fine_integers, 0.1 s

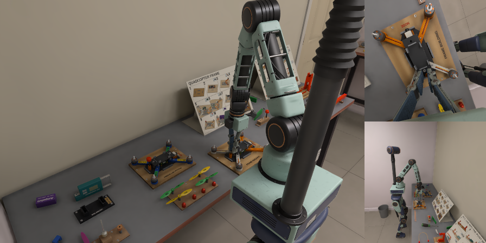R 348 -150 65, 0 0 -100, -99 15 0, 13. Base. Camera -277 664 833, 66 -54 -53, -64 -77 -1
34777,-15033,6489,-20453,23834,-29,1344,0,0,0

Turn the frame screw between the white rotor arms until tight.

34578,-15156,6442,-23635,20687,-29,1346,-5,22,0
